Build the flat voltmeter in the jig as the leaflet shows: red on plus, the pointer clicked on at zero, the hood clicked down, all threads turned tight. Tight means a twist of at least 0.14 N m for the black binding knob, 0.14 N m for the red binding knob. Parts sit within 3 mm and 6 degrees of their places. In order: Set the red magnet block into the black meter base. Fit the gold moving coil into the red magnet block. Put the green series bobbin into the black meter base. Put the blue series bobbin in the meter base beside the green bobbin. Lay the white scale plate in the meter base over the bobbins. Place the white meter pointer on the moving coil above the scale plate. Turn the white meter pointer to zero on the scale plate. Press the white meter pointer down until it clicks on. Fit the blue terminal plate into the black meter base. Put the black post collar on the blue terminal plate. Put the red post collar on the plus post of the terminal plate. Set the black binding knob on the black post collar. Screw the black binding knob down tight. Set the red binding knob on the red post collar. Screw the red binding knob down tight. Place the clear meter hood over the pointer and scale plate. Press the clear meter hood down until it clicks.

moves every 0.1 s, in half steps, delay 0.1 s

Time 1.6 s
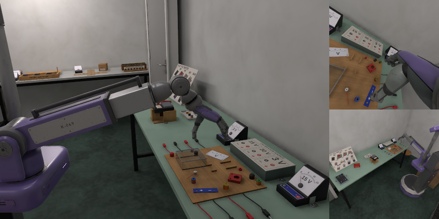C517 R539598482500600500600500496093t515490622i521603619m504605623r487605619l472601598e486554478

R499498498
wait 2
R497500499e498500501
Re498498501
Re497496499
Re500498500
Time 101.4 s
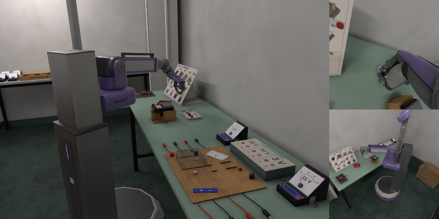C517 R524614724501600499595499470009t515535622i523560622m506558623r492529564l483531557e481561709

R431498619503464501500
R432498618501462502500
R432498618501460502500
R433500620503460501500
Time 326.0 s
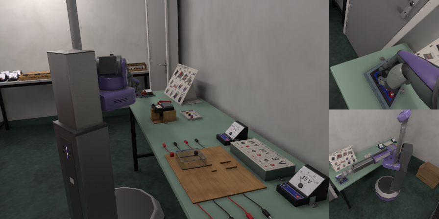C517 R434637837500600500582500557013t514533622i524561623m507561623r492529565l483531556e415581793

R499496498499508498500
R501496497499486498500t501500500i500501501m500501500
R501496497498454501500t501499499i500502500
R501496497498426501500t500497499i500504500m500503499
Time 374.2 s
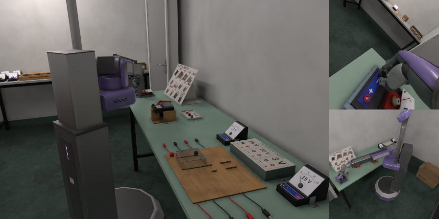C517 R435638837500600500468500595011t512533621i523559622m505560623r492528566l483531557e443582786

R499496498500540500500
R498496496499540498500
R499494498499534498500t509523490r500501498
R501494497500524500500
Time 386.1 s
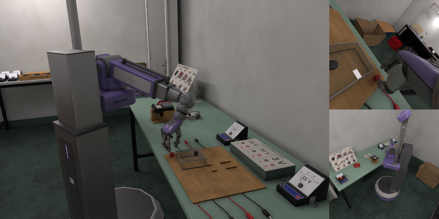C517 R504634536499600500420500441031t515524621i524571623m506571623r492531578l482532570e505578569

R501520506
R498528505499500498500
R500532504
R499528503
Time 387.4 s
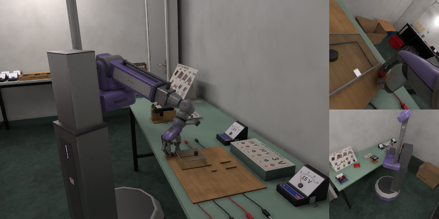C517 R504643537500600500420500441024t515528621i524567623m506567623r492531578l482532570e505584570

Rt500503500i500495499m500496500
Rt500504500i500495499m500495500
Rt500504500m500494500
Rt500499500
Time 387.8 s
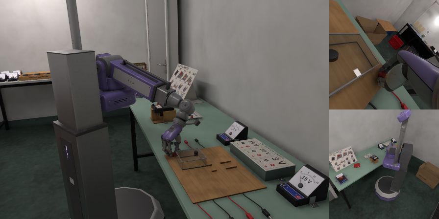C517 R504643537500600500420500441016t515531622i524561622m506563623r492531578l482532570e505584570

Rt500504499i499502500m500499499r500500499
Rt501509497i499500500m500498498r500499496l501499498
Rt501512496i499499500m500497498l502499496
Rt500505498i500499500m500497498r500499496
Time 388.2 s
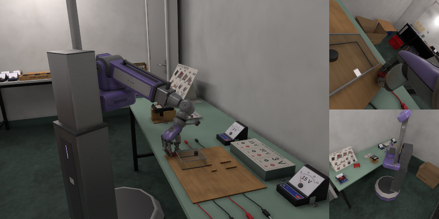C517 R504643537500600500420500441015t516532622i523562622m506562623r492531577l482532569e505584570

R501496502t500503499r500499496l502499496
R501490502t500504499i500497499m500496498r500499496l501499496
R501482502t500506498r500499496l501499496
R498476501r500499496l501500497
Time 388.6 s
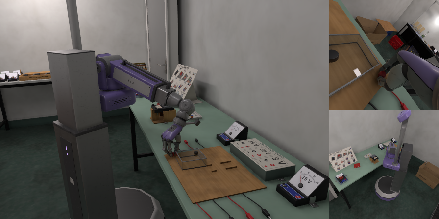C517 R505641537500600500420500441015t515532621i523562622m506562622r492530572l483530564e505583570

R498476501t500507498m500496499r500499496l501500497
R498482501r500499496
R501490502m500495498r500499496l500500498
Rt500507498i499497500r500500496l500500498
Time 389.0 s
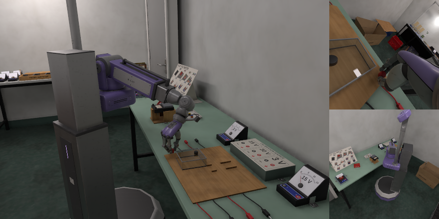C517 R504637537500600500420500441015t515532621i524562622m507562623r492528568l483530560e505580570

hold
R500498500t500508498r500500497l501501498
Rr500500497
hold
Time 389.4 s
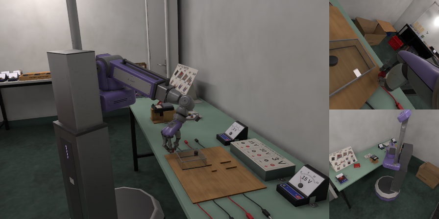C517 R504637537500600500420500441014t515532622i523561623m507562622r492528565l483531557e505580570

R501498502i500497499
R509494509500496500500
R519486518501488502500t500509497
R534476533501478502500m499495498
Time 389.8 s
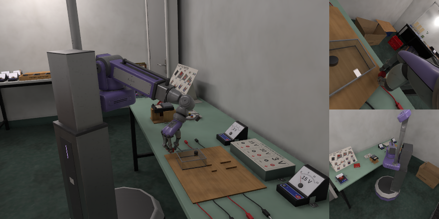C517 R506636538500600500421500439014t515532622i524561622m507562622r492528564l483531556e506579572

R547466547500468500500
R565456563499458498500t501509497i499496499
R581448573500450500500t501510497i499495499m500494498
R591448582500446500500
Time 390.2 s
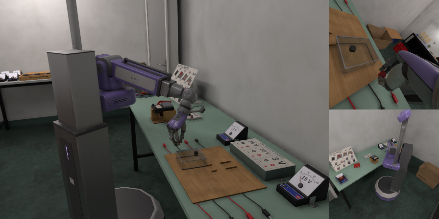C517 R517629548500600500438499421014t515533621i523561622m506562622r492528564l483531556e510572586

R596448586502444499500
R593454590502444499500
R591458595502444499500
R585468607501446497500
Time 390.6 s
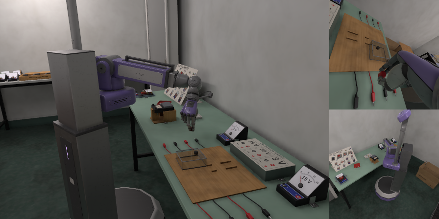C517 R536619566499600499473499404014t515533622i523561622m506562623r492528564l483531556e517564603

R576478615501450497500
R563488621502456499500
R554496629502458499500
R545500633502460499500
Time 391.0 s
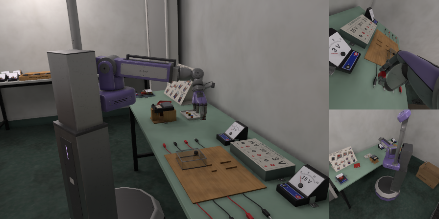C517 R550615589499600499507499400014t515533622i523561622m506562623r493528564l483531556e521562622

R535502636502462499500
R526502637504464498500
R518500637504464498500
R509500638502466499500
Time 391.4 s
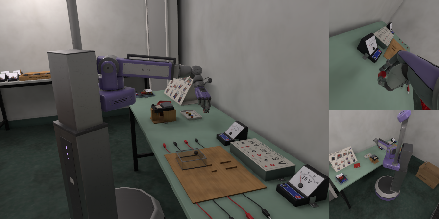C517 R557615617500600499533499406014t515533622i523561622m506562623r493528564l483531556e519562642

R502500637502466499500
R494502639503466501500
R485500638503468501500
R477500640503468501500
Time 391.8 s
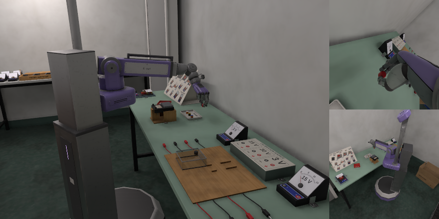C517 R557615646500600499555499416014t515533622i523561622m506562623r493528564l483531556e514562662

R472500638503468501500
R464502635503468501500
R456502632503468501500
R449500630503466501500
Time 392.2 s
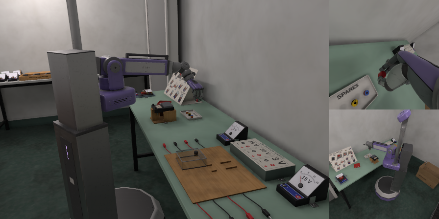C517 R551615674500600499572499431014t515533622i523561622m506562623r493528564l483531556e505562680

R445500628503466501500
R438500626503466501500
R434502622503464501500
R428500618503462501500
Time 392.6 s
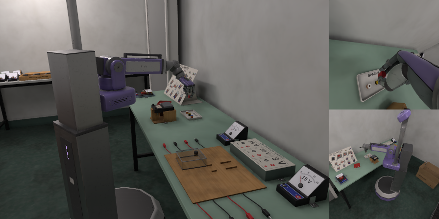C517 R539615700500600499587499450014t515533622i523561622m506562623r493528564l483531556e493562696

R424500615503458501500
R421500612503456501500
R417500612503454501500
R414500607501450502500
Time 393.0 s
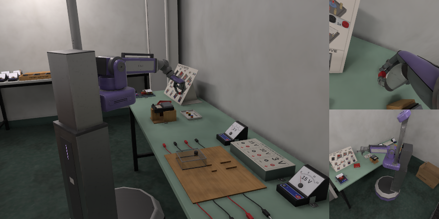C517 R523615724501600499598499478014t515533622i523561622m506562623r493528564l483531556e478562708

R411500606501444502500
R408500603503438503500
R405500602503434503500
R407500595501430502500
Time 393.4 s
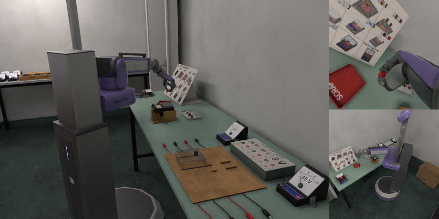C517 R505615746501600499598499518014t515533622i523561622m506562623r493528564l483531556e465562716

R407500590501424502500
R412500581503422503500
R418500576503422503500
R424500574501422502500
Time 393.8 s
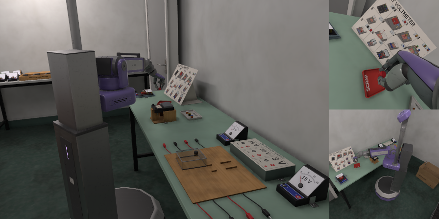C517 R486615764501600499576500565014t515533622i523561622m506562623r493528564l483531556e458562721

R425498573501422502500
R431498571503422503500
R433498570503420503500
R435500571502420504500
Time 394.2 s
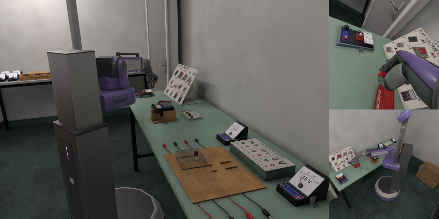C517 R470615779501600499530500595014t515533622i523561622m506562623r493528564l483531556e457562730

R438504572502420504500
R441514573502422504500
R442526572501424502500
R442536576501422502500
